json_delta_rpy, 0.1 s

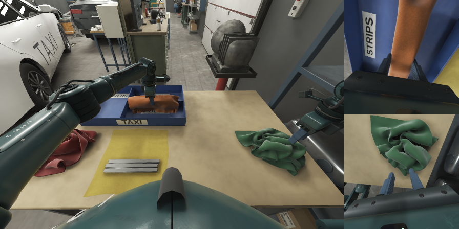R 367 -453 150, 0 0 -100, 34 -94 0, 40. L 663 106 94, 19 0 -98, -98 -1 -19, 50. Base. Head 0 45. Camera 111 0 526, 71 0 -71, 0 -100 0

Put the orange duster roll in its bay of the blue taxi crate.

{"left": {"position": {"x": -4.9, "y": 0.1, "z": -3.6}, "rotation": {"roll": 0.0, "pitch": 0.9, "yaw": 0.0}, "grip": 0.40}}
